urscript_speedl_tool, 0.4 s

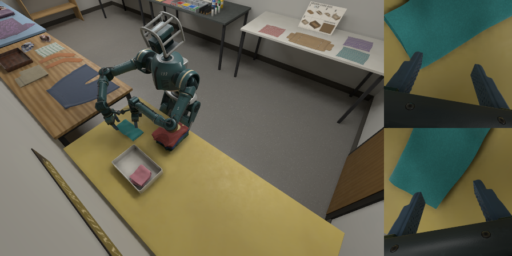R -576 1048 866, 16 99 3, 13 1 -99, 70. L -438 1048 886, -17 99 -3, -14 0 99, 70. Base. Camera 1125, -1 78 62, 100 2 0

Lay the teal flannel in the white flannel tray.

speedl(in_tool([0.022, 0.034, 0.001, 0.07, 0.11, -0.57]), a=5) # right
rq_move(80) # right
speedl(in_tool([0.032, 0.032, 0.003, 0.08, 0.12, -0.56]), a=5) # left
rq_move(80) # left
set_base([0.000, 0.000, 0.000])
